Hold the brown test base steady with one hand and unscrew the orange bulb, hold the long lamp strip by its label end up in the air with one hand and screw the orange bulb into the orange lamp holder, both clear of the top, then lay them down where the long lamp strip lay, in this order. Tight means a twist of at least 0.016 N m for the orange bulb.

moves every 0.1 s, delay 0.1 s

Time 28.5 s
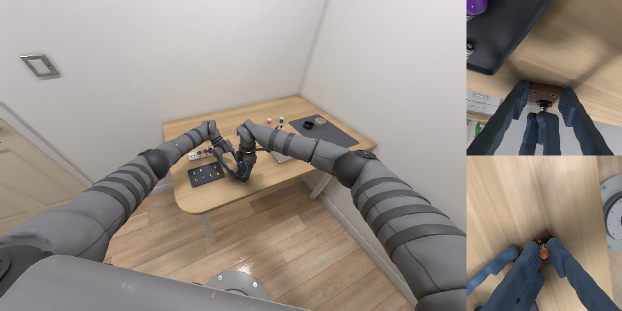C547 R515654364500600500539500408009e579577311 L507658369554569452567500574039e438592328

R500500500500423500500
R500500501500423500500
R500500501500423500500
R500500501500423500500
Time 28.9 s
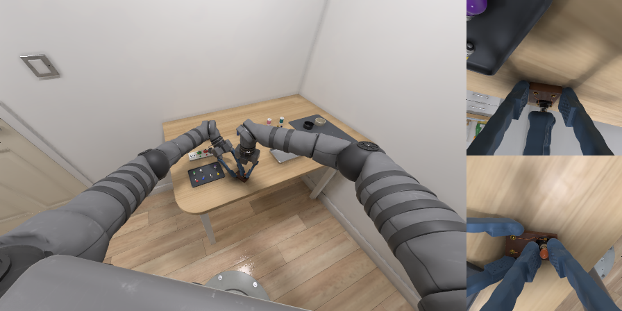C547 R515654364500600500594500467009e579571312 L507658369554569452567500574039e438592328

R500500500500423500500
R500500500500423500500
R500500500500422500500e499490502
R500500500500422500500
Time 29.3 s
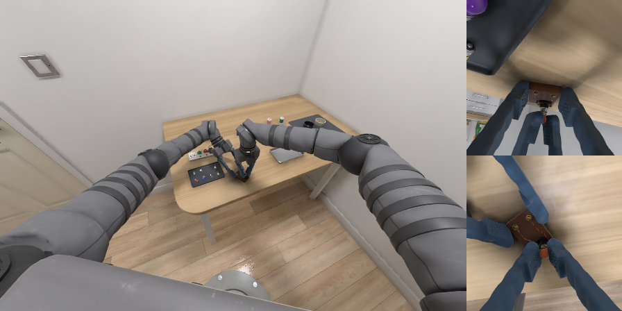C547 R515654364500600500588500547009e578566314 L507658369554569452567500574039e438592328

R500500500500422500500
R500500500500423500500
R500500500500423500500
R500500500500423500500
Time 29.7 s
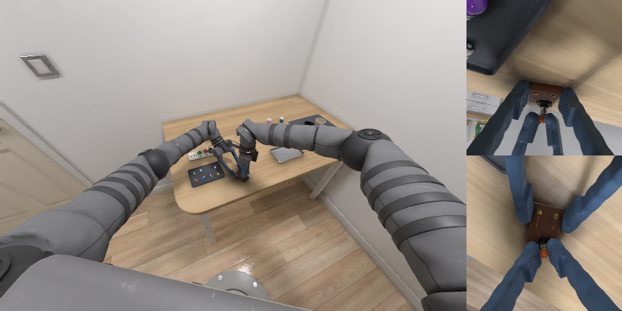C547 R515654364500600500524500597009e577563314 L507658369554569452567500574039e438592328

R500500500500423500500
R500500501500422500500
R500500501500426500510
R500500501500444500500
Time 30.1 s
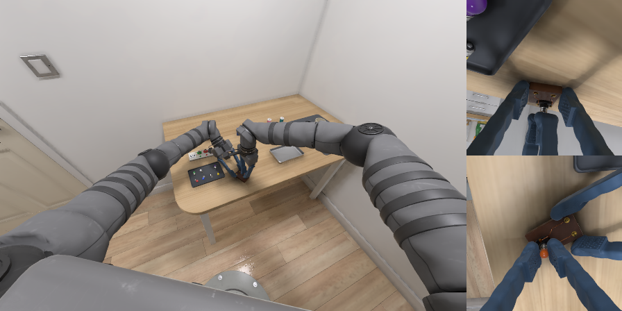C547 R515654364500600500445500583009e577559315 L507658369554569452567500574039e438592328

R500500501500466500500
hold
hold
hold
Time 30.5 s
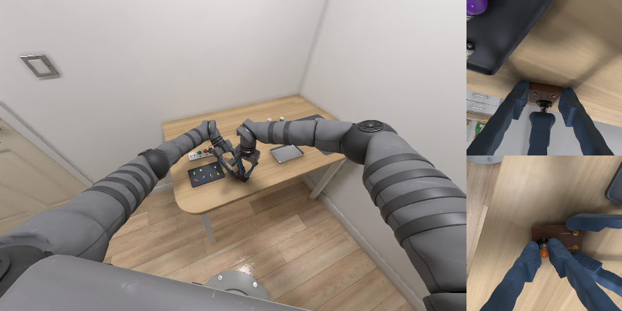C547 R515654364500600500417500556009e576558315 L507658369554569452567500574039e438592328

hold
R500500500
hold
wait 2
R500500500500523500500
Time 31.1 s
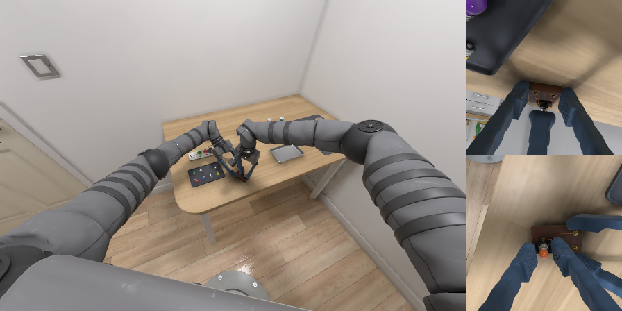C547 R515654364500600500417500556019e576558315 L507658369554569452567500574039e438592328

R500500500500546500500
R500500500500566500500e503510499
R500500500500574500500
R500500500500576500500
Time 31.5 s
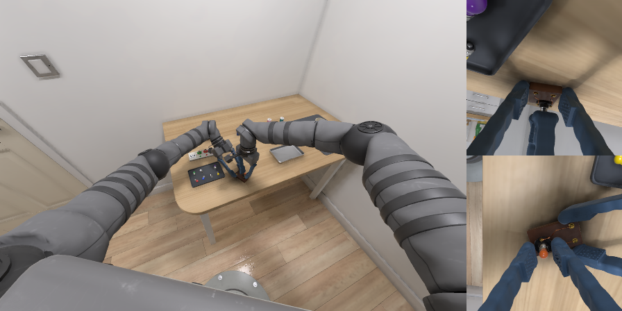C547 R515653364500600500442500581019e576559315 L507658369554569452567500574039e438592328

R500500500500577500500
R500500500500577500500
R501500500500578500500
R500500500500578500500
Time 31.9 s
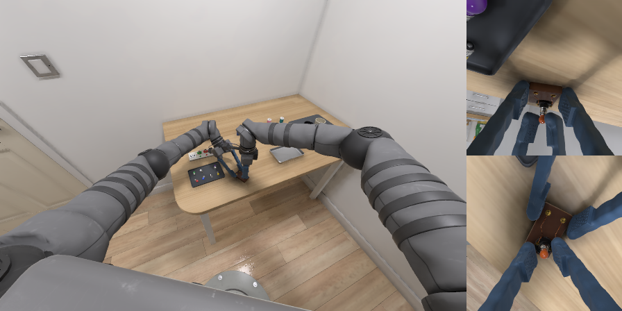C547 R515653364500600500520500598019e577562314 L507658369554569452567500574039e438592328

R500501500500578500500
R500500500500578500500e503515497
R500501500500578500500e503516497
R500500500500578500500e503517496
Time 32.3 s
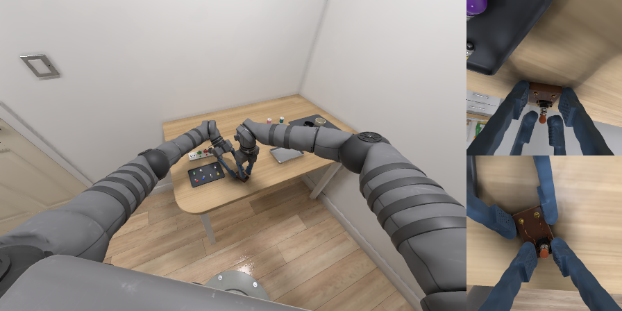C547 R515653364500600500586500551019e578566314 L507658369554569452567500574039e438592328

R500500500500578500500
R500500500500578500500
R500500500500577499500
R500501500500577499500
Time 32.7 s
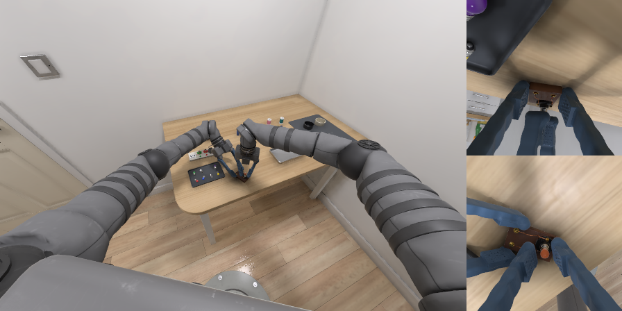C547 R515653364500600500595500470019e579571312 L507658369554569452567500574039e438592328

R500500500500577499500
R500501500500578500500
R500500500500578500500
R500501500500578500500
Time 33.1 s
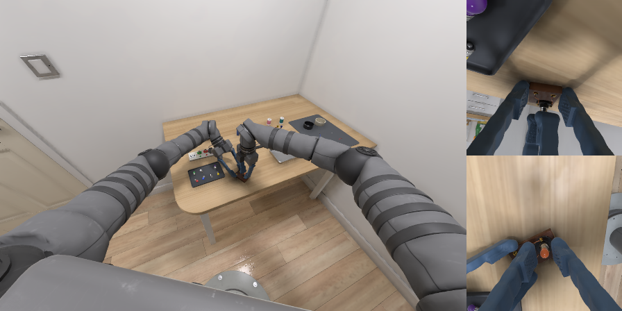C547 R515653364500600500542500409019e579575311 L507658369554569452567500574039e438592328

R500500500500578500500
R500500500500578500500
R500500500500574500500e496521494
R500500500500554500500
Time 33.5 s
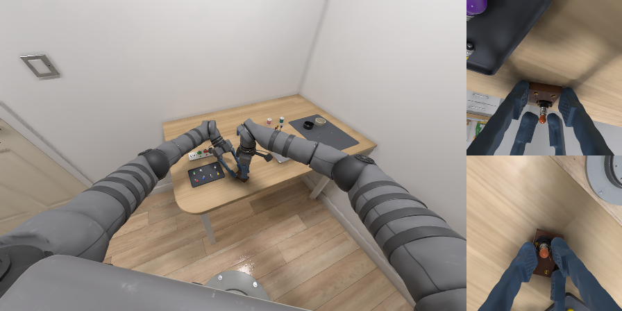C547 R515653364500600500460500408019e579581310 L507658369554569452567500574039e438592328

R500501500500532500500
hold
R500500500500505499489
R500500500
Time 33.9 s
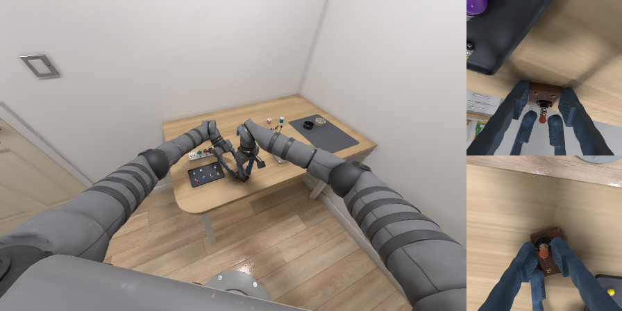C547 R515654364500600500423500436019e578585308 L507658369554569452567500574039e438592328

hold
hold
hold
hold
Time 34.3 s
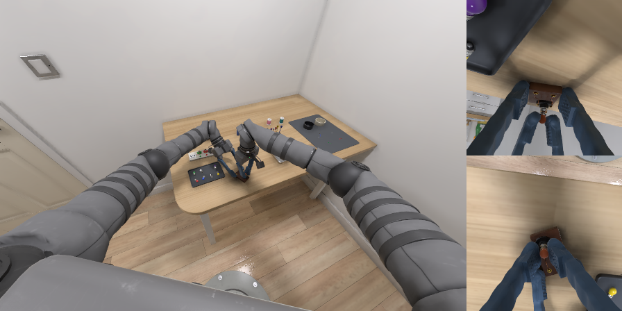C547 R515654364500600500422500437010e578585309 L507658369554569452567500574039e438592328

R500500500500496500500
R500500500500477500500
R500500500500454500500
R500500500500436500500
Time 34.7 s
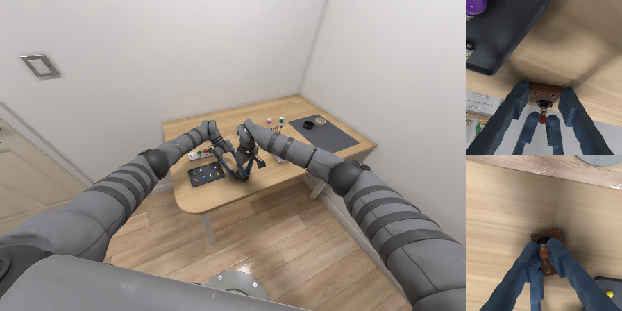C547 R515654364500600500430500429009e578584309 L507658369554569452567500574039e438592328

R500500500500427500500
R500500500500424500500
R500500500500423500500
R500500500500423500500
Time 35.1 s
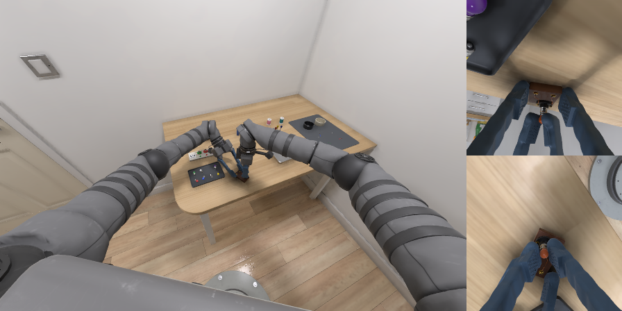C547 R515654364500600500499500400009e579579310 L507658369554569452567500574039e438592328

R500500500500423500500
R500500501500423500500
R500500501500423500500
R500500501500423500500
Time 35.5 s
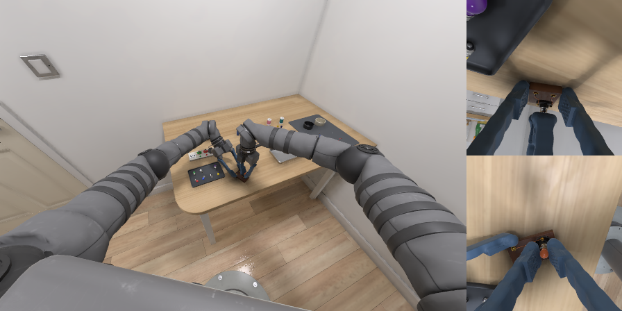C547 R515653364500600500573500431009e579573312 L507658369554569452567500574039e438592328

R500500501500423500500
R500500501500422500500e499488503
R500500501500422500500
R500500501500422500500
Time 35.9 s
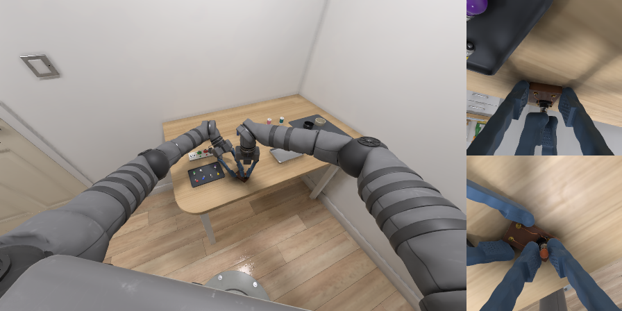C547 R515653364500600500600500508009e578568313 L507658370554569452567500574039e438592328

R500500501500423500500
R500500501500423500500
R500500500500423500500
R499500500500422500500
